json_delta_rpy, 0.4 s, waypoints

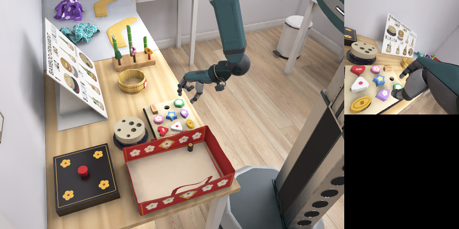R 466 -92 106, 29 8 -95, 86 -47 22, 23, tips 15 20 125, 15 73 126, 6 44 74. Base. Camera 479 674 780, 4 -70 -71, -100 -6 0

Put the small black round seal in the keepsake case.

{"arm": {"position": {"x": -44.4, "y": 97.0, "z": 28.2}, "rotation": {"roll": -14.6, "pitch": 0.7, "yaw": 24.5}, "grip": 0.18, "thumb": {"thumb_x": 0.0, "thumb_y": 3.9, "thumb_z": 0.0}, "index": {"index_x": 0.0, "index_y": -4.2, "index_z": 0.0}, "middle": {"middle_x": -0.3, "middle_y": 0.2, "middle_z": -0.3}}, "base": {"forward": 0.2, "left": 0.0, "turn_left": 0.0}}
